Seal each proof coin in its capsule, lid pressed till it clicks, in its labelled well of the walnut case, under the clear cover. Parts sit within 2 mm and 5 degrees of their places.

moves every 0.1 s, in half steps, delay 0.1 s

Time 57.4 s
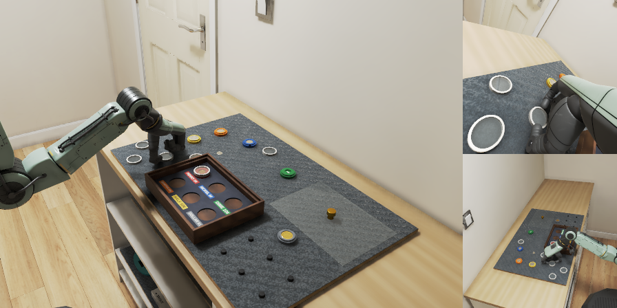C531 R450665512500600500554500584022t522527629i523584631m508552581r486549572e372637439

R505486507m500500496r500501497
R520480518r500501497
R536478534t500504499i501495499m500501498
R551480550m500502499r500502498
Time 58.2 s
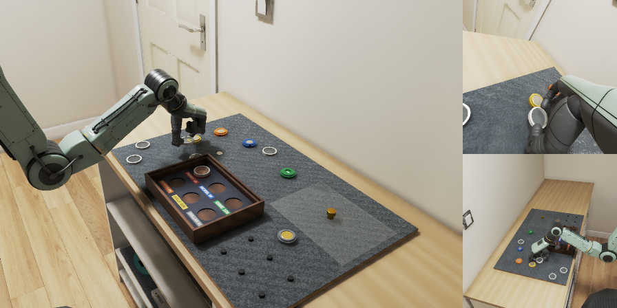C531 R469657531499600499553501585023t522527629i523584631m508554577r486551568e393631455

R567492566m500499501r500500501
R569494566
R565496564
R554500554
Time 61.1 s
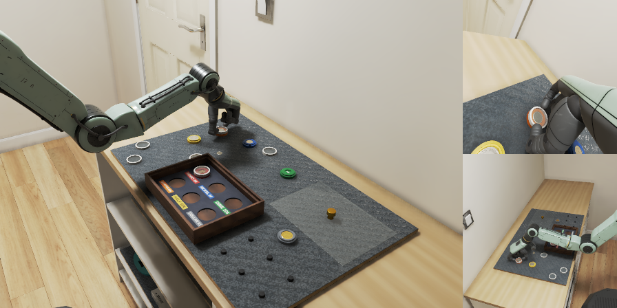C531 R492661552500600500554500584023t523527629i523584631m508554576r486552567e413618472

R500484500
hold
hold
R497494494t500512496i502488496m500500499
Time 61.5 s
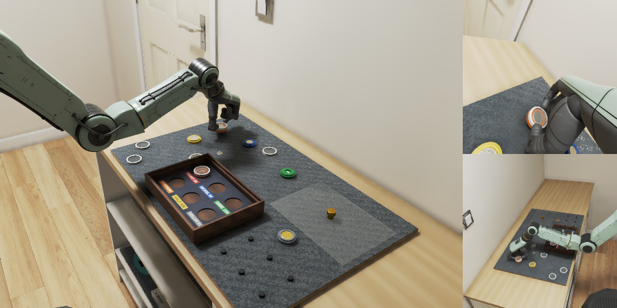C531 R492658552500600500554500584023t523527629i523584631m508554576r486552567e413618472

R494486483t500510496i502490496
R488480464500498500500t500508497i502491497
R482478446500496500500t500507497i501492497
R474478427500494500500t500506498i501493497
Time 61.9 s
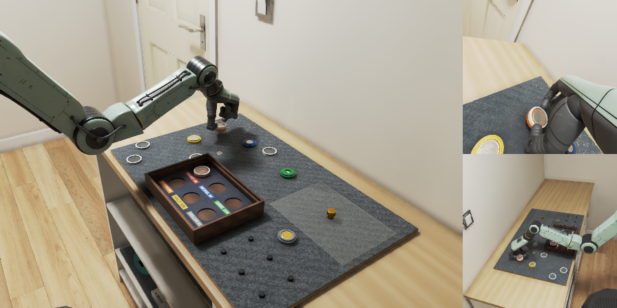C531 R490655547500600500553500585023t523527629i523584631m508554575r486552567e410621468

R470476414500492502500
R466478408500492502500t500505498i501494498
R466482406498492502500
R467486404498492502500
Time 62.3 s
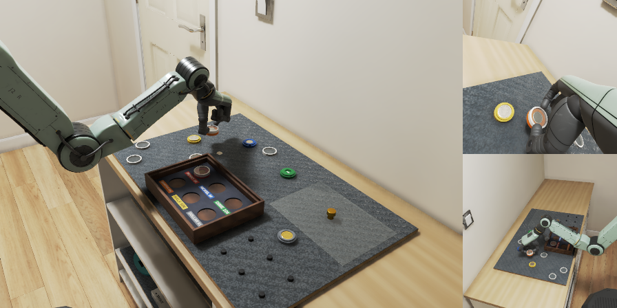C531 R483650527501600501548499588023t523527629i523584631m508554575r486552567e403628457

R467488404498492502500m500500501
R467490404498492502500
R467492404498492504500r500499501
R467496404498492504500
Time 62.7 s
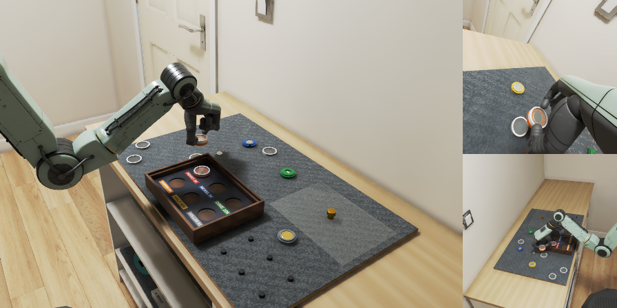C531 R475647506501600501543499590023t523527629i523584631m508554576r486552567e396632447

R467498404498492502500
R467502404498492502500t500504499i501495498m500499501
R468510406498492502500
R473520420498494502500
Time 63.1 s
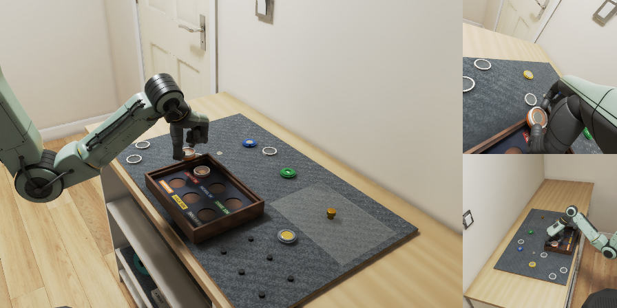C531 R468647484501600501537499593023t523527629i523584631m508554577r486551568e388634439

R479526439498496502500
R488526464
R496522485500498502500
R498514496
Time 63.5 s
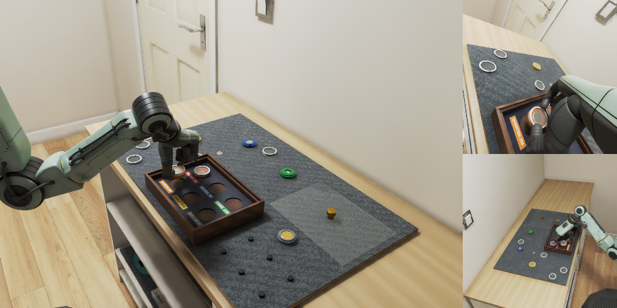C531 R464652473501600501535499594022t523527629i523584631m508553577r486551568e382635437

R500504498498500502500
R500500500
hold
R500502500
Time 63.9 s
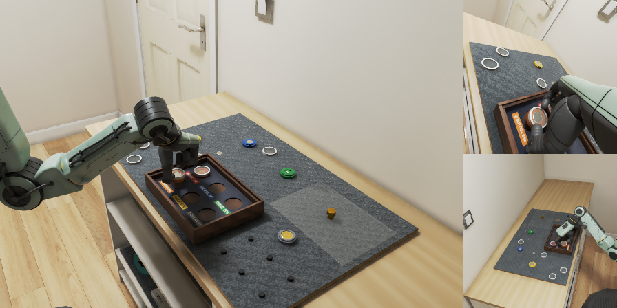C531 R464653473500600500534500594022t523527629i523584631m508553577r486551568e383635437

R500510500
R502518500
R502520500
R500516500
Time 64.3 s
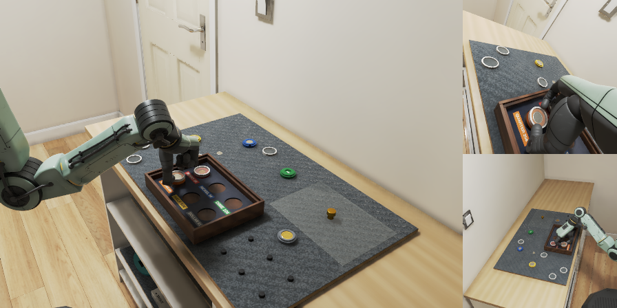C531 R464656473500600500534500594022t523527629i523584631m508553577r486551568e382636437

R500510500
R500508500
hold
hold
